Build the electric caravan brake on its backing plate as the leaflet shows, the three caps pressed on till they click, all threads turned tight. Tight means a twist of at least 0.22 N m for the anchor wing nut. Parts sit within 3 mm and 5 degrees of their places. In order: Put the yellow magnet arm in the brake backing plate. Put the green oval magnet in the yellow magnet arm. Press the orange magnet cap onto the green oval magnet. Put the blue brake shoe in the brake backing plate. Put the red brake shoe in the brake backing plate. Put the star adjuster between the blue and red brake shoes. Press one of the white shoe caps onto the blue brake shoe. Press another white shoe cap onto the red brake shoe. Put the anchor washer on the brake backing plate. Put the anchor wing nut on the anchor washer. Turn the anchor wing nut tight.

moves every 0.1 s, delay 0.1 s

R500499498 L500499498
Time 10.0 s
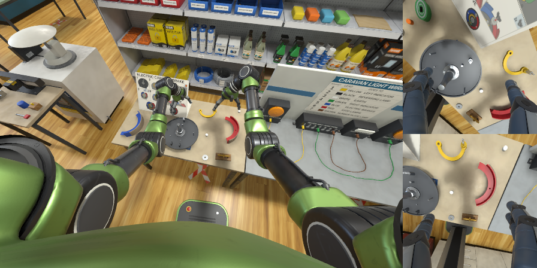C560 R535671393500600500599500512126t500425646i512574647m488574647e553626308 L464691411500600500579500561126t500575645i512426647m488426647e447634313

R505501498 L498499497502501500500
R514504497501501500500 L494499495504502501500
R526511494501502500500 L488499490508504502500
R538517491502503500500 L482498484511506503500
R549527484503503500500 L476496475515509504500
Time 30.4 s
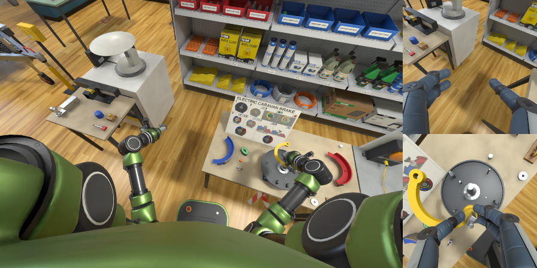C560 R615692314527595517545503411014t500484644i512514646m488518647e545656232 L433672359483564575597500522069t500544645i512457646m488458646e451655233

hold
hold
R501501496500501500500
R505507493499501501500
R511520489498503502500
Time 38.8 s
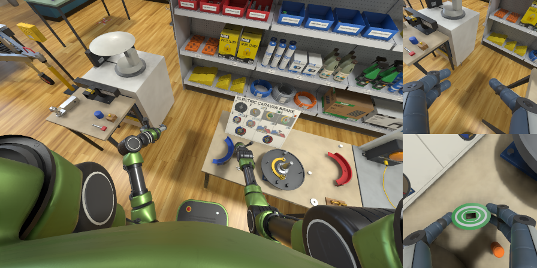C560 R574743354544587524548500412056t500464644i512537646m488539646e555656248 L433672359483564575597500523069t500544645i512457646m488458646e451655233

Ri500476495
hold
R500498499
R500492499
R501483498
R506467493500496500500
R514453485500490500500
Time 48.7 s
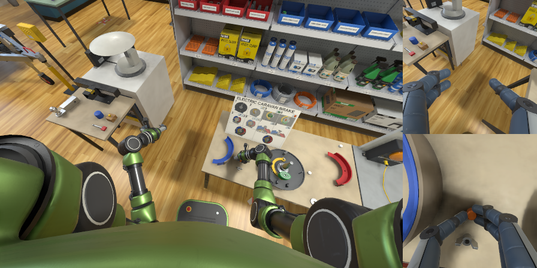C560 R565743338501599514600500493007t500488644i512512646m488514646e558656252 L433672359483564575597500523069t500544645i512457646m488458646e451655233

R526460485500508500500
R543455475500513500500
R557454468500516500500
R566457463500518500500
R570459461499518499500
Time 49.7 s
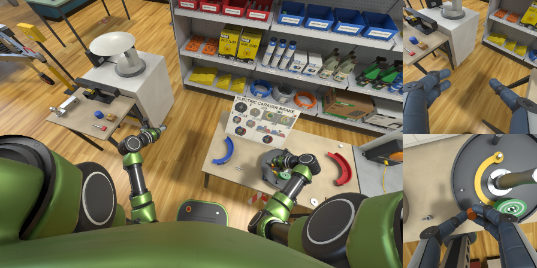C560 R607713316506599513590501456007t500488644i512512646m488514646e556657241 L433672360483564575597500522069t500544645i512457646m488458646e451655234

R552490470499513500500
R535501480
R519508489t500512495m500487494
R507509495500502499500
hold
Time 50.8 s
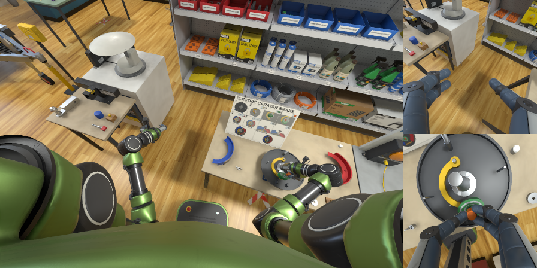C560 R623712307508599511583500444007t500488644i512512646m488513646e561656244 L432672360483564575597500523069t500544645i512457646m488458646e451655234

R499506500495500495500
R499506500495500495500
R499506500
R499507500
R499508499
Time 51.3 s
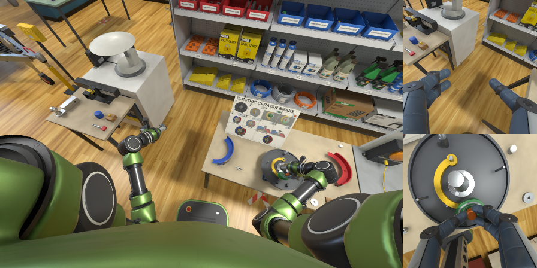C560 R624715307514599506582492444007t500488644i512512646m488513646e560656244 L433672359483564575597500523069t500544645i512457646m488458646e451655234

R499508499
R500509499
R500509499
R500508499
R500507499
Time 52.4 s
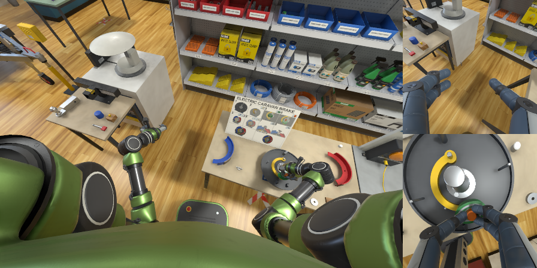C560 R624719307514599506582491444008t500487644i512512646m488513646e561656244 L433672360483564575597500523069t500544645i512457646m488458646e451655234

R500498500t500498500i500502500m500502500
R500493500t500497500i500503500m500503500
R498485500501498500500t500500499i500500499m500500499
R493478503503490500500t500496500i500505500m500504500
R485475507505480500500t500490501i500510501m500510500
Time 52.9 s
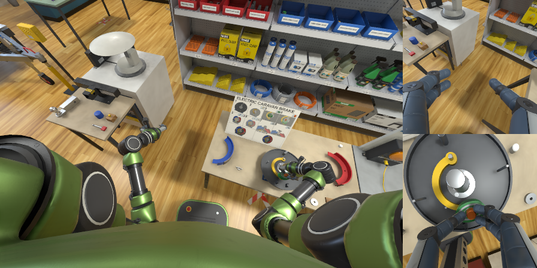C560 R623716307514599506583492445013t500485644i512515646m488516646e560656244 L432672359483564575597500523069t500544645i512457646m488458646e451655234

R475480513510469497500t500489501i500511501
R466487517514462494500t500492501
R460495520517458491500
R458499521518457489500
R458501522518456489500
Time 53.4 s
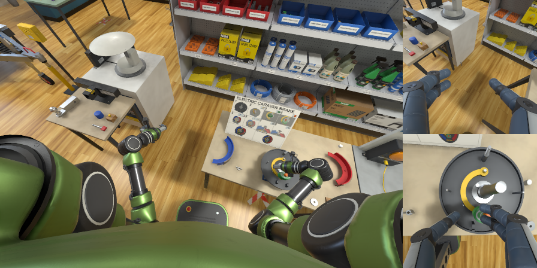C560 R613710314513595527598491484035t500474645i512526647m488526646e557657242 L432672360483564575597500523069t500544645i512457646m488458646e451655234

R460503522517455488500
R461504522515455488500m500500501
R463504521513454487500
R463505521512454487500
R465505520511453487500
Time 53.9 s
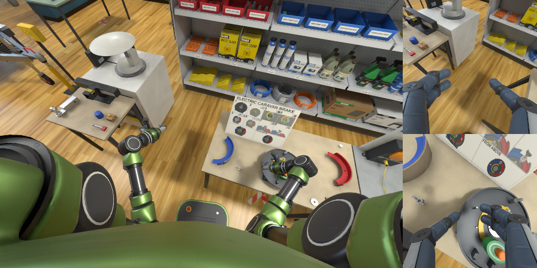C560 R597712323504585552588472539035t500473645i512526647m488526647e552657238 L433672360483564575597500523069t500544645i512457646m488458646e451655234

R466505520509453488500
R467505520508453488500
R467505520507453489500
R468506520506452490500
R468506520504451491500
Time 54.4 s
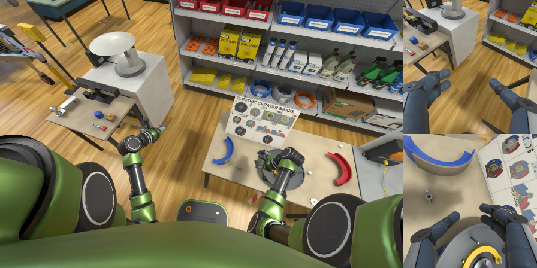C560 R584714332482580558543454577035t500473645i512526647m488526647e555657240 L433672360483564575597500523069t500544645i512457646m488458646e451655234

R469506520502451492500
R468506521501451494500
R468507522499451495500
R467507522498451497500
R467508523495451498500
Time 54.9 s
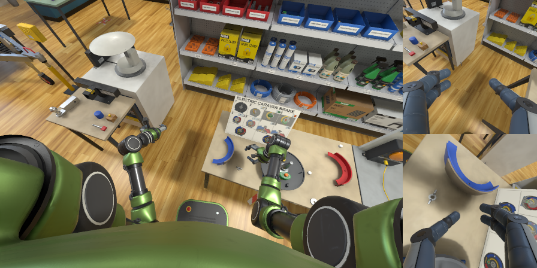C560 R571717340456581539483450585035t500473645i512526647m488526647e559656252 L433672359483564575597500523069t500544645i512457646m488458646e451655234

R467509523492452501500
R467510524490453502500
R469511521492457502500
R473511518495462502500
R480511512498471501500
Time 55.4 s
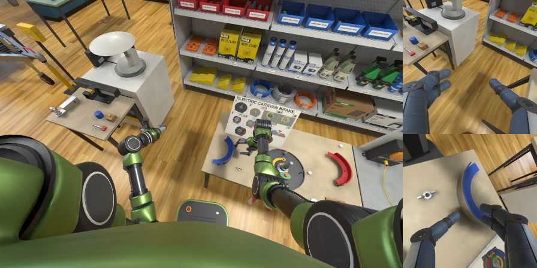C560 R558721348443582497435457563035t500473645i512526647m488526647e562649275 L432672359483564574597500523069t500544645i512457646m488458646e451655233

R487509507500479500500
R493506503501488500500
hold
hold
hold
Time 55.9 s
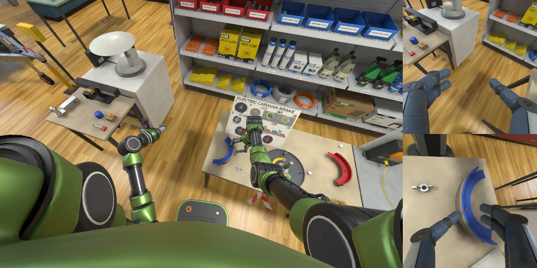C560 R554724350445582484422457546035t500473645i512526647m488526647e560644286 L433672359483564575597500523069t500544645i512457646m488458646e451654233

hold
R499506499501500500500
R499514499t500504500i500496500m500495500
R499524499501499500500t500505500i500495500m500494500
R500530500i500495500
R500529500t500503499i500497499m500496499
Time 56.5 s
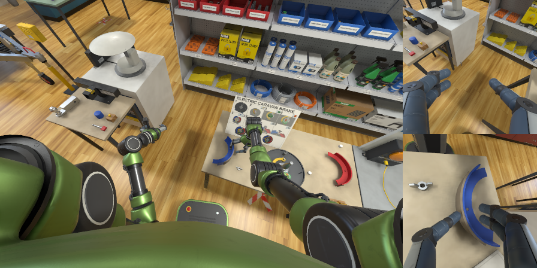C560 R554728350445582484422456545029t500476645i512523647m488523647e560643287 L433672359483564575597500523069t500544645i512457646m488458646e451655233

R500522499t500510497i500492498m500492497
R500514499t500504500i500495500m500494500
Rt500502501
R500503498t500501502i500498501m500498501
Rt500503501i500496500m500496500
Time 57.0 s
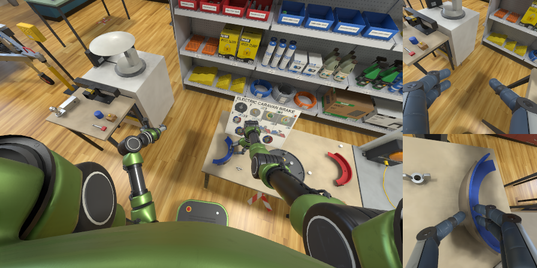C560 R553737350445582484422456545016t500483645i512516646m488515646e561639293 L433672359483564575597500523069t500544645i512457646m488458646e451654233

Rt500504500i500496500m500495500
Rt500505500i500495500m500495500
Rt500501500i500496500m500500499
Ri500495500m500500499
Rt500508497i500495498m500493498
Rt500518491i500488494m500485494
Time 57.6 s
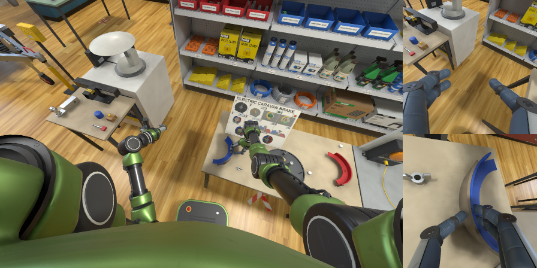C560 R554737350445582484422456545007t500487646i512511647m488512647e561639293 L433672359483564575597500523069t500544645i512457646m488458646e451654233

Rt500526485i500482490m500478490
Rt500526485i500481490m500478489
Rt500524487
R500498500
Ri500480490
hold
R500497500
R500491499
R500483499
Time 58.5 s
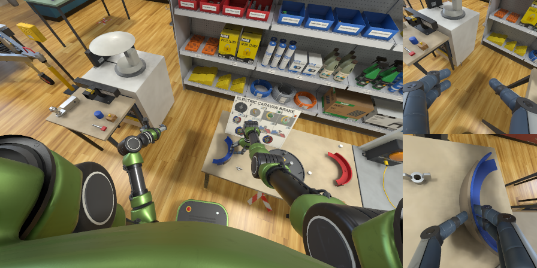C560 R553737350445582484422457545004t500489644i512510646m488511646e561639293 L432672359483564575597500523069t500544645i512457646m488458646e451654233

R501474498501505500500
R503469497501510501500
R506470494501518501500
R510472493501524501500
R513477491501528501500
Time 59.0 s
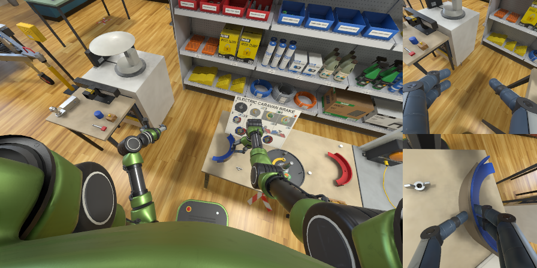C560 R554728350444583491427457553004t500489644i512511647m488511646e561645284 L432672359483564575597500523069t500544645i512457646m488458646e451654233

R514480491501530501500
R515483490502530501500t500522488i500479488
R515484489504530501500
R515485489505530500500
R514486489505530500500
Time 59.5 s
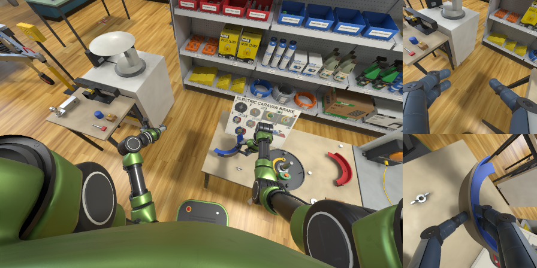C560 R560722347446583516454455576004t500489644i512511647m488511646e561651270 L432672359483564575597500523069t500544645i512457646m488458646e451654233

R514487489505530501500
R515487489504530501500
R515487489503531502500
R515487490502531502500
R515488489501531502500
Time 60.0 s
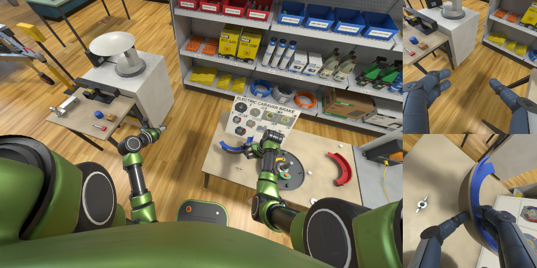C560 R566718344458581540488451586004t500489644i512511646m488511646e560655257 L432672359483564575597500523069t500544645i512457646m488458646e451655233

R516488489500531502500
R516488489499530502500
R516487490499530502500
R516488490499530502500
R516488489500531502500
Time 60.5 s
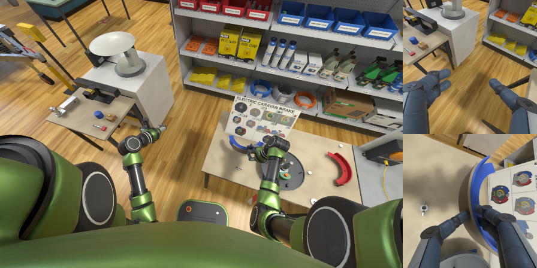C560 R573714341476581553525452584004t500489644i512511646m488511646e557656247 L432672359483564575597500523069t500544645i512457646m488458646e451655233

R516489490501531501500t500522489i500478487
R515489489501531501500
R515489490502531500500
R515490490502531500500
R515490490502531500500
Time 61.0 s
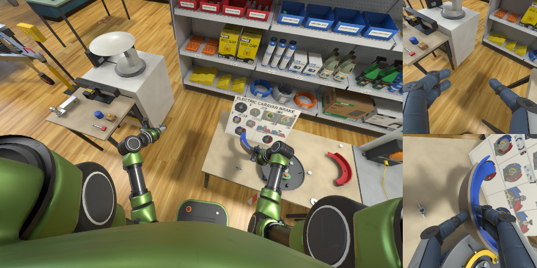C560 R580710338499581558558453567004t500489644i512511646m488511646e554657240 L432672359483564575597500523069t500544645i512457646m488458646e451655233

R515491490502530500500
R516491490502530500500
R516492490502530499500
R516492490502531499500
R516493490502531499500
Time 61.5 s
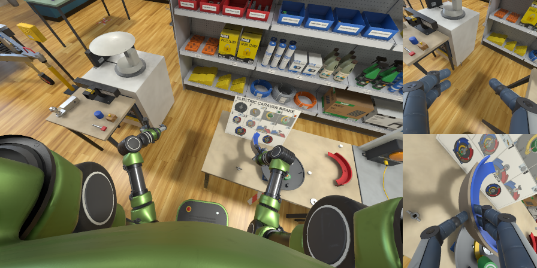C560 R587708335523580555579452537004t500489644i512511646m488511646e551657233 L432672359483564575597500523069t500544645i512457646m488458646e451655233

R516494491502531499500
R516496491502531499500
R517497491502531499500
R517499491502531499500
R516503492502530499500t500521490i500477487m500478489
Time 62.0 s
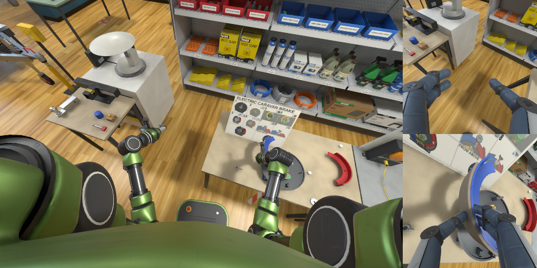C560 R594707332544580541587451501004t500489644i512511646m488511646e550656230 L432672359483564575597500523069t500544645i512457646m488458646e451655233

R514506493502530499500
R510510495502530499500
R506513496502529499500
R503515497501522499500
R501514498
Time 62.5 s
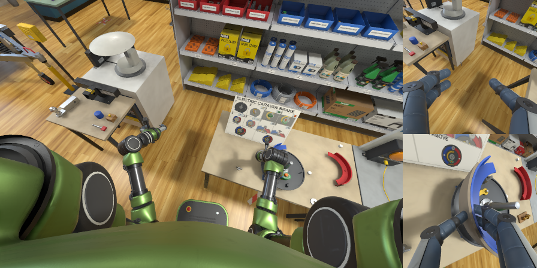C560 R599712329557579521580451466004t500489644i512510646m488510646e550656230 L432672359483564575597500523069t500544645i512457646m488458646e451655233

R500509499
hold
hold
hold
R499498498
hold
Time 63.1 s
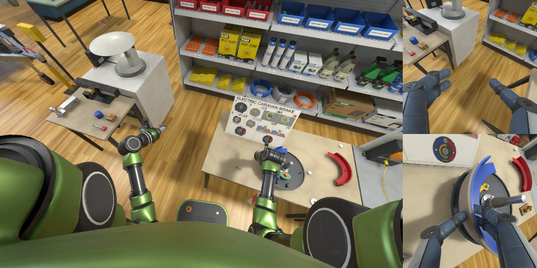C560 R600715329559579517577451459004t500488644i512510646m488510646e551656231 L432672359483564575597500523069t500544645i512457646m488458646e451655233

R499499498
R498502498501499499500
R498505498502498500500
R498507498503498501500
R499507498503498501500
R499507498502498500500
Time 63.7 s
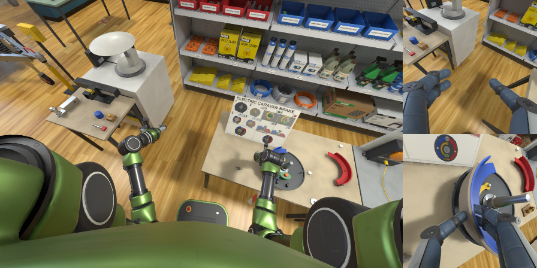C560 R599717329558579519578452460004t500488644i512510646m488510646e551656230 L432672359483564575597500523069t500544645i512457646m488458646e451655233

R499507498
R499507498
R499508499
R499508499
R499509499
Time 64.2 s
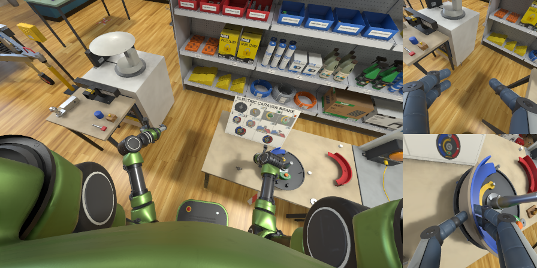C560 R599721329557579522579453461004t500489644i512510646m488510646e550656230 L432672359483564575597500523069t500544645i512457646m488458646e451655233

R499508499t500521490i500477486
R499506499
R499503499
hold
hold
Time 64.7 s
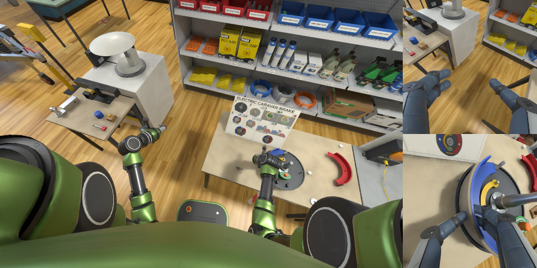C560 R599725329557579522579453461004t500488644i512510646m488510646e550656230 L432672359483564575597500523069t500544645i512457646m488458646e451655233

hold
R500500499t500516493i500482490m500484492 L500493499t500495500i500504500m500504500
R500499498t500505498i500494497m500494498 L502487500t500487500i500512500m500512500
Rt500499500i500501500m500501500 L512488506498499502500i500512500m500512500
R499498498t500498500i500502500m500502500 L525497514495498504500t500488500i500512500m500512500
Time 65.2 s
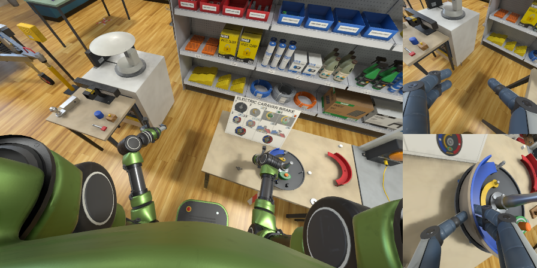C560 R599725329557579522579453461005t500488644i512511646m488511646e551656231 L433671360483564575597500523061t500539645i512461647m488462647e451655234

R499492499t500497500i500502500m500503500 L539515523492496507500t500497500i500503500m500503500
R499483499501500500500t500496500i500503499m500503499 L549532529490495509500t500488497i500509498m500509498
R498464501505500502500t500494500i500505499m500505499 L554545532489494510500t500499500i500502500m500502500
R496447503510499504500t500496501i500505500m500504500 L556551533489494511500t500490497i500509498m500509498
R493431507518497507500i500503501 L556554532489495511500t500503502i500500501m500500501
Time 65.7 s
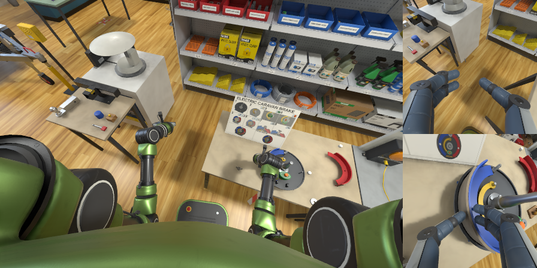C560 R599720329557579523579454460015t500483644i512515646m488516646e550656229 L446678368473570566596512527033t500524644i512474646m488474646e445656242

R490421511524496510500 L555556531488495510500t500495500i500504500m500504500
R488416514529495512500 L553557529488495510500t500505502i500497501m500497501
R486416516530495512500 L550556528489495510500
R486424515528495511500 L544552524490495509500t500504501
R488435514525496510500 L536545519492496507500
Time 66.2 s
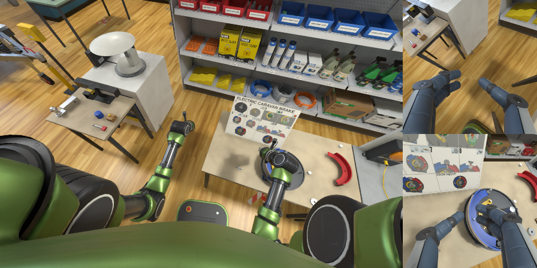C560 R595691334545575548586478454020t500481645i512519647m488518647e545655223 L467700381457574552590530531033t500525645i512475646m488476646e448656264

R490453511519497508500 L524534513494497505500
R493469508514498505500 L515524507496499503500
R495482505 L507514503
hold
L500502499499500500500
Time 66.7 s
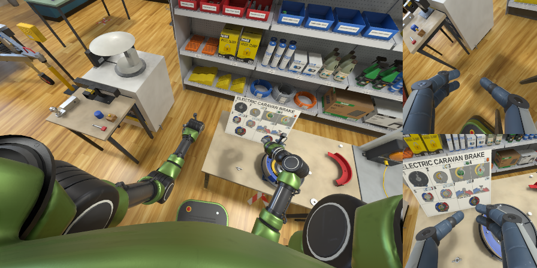C560 R591673339536565567589498454020t500481645i512519647m488518647e543654221 L476714386450575543586540532036t500527645i512474646m488474646e455653277

hold
hold
hold
hold
B500497499
B500493498
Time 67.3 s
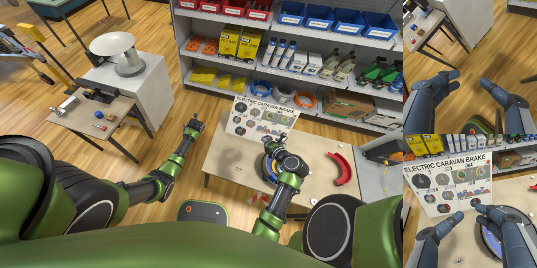C560 R591672339536564568589499454020t500481645i512519647m488518647e543654221 L477715386450575543586540531036t500527645i512474646m488474646e455653278

R501500498500500501500 B500488497
R502500498 B500483495
B500477494
B500472493
R502500499 B500468491
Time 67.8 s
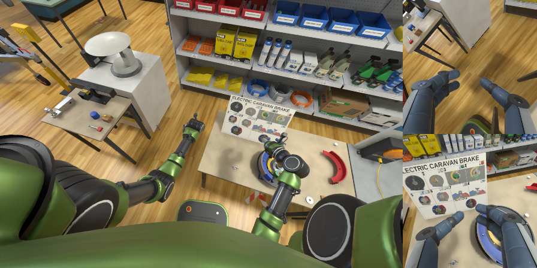C560 R591672339536564568589499454020t500481645i512519647m488518647e544654221 L477715386450575543586540531036t500527645i512474646m488474646e456653278

B500463489
B500459488
B499455488
B499451487
B500447485
